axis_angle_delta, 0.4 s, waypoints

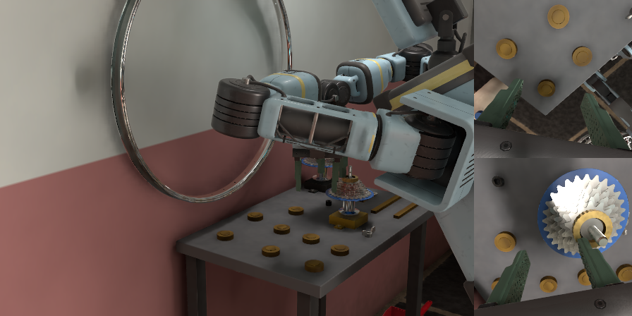R 459 -105 140, -2 1 -100, -100 9 2, 58. L 369 125 173, 1 0 -100, -86 -51 -1, 70. Base. Camera -355 1330 620, 60 -76 -26, -79 -62 -1

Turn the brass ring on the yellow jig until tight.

right position: -1.4 -2.5 -0.5; rotation: 0.01 -0.05 1.00 22.7; gripper: 5.7
left position: 0.1 0.0 0.0; rotation: 0.02 1.00 0.04 0.1
base: 0.0 0.0 0.0
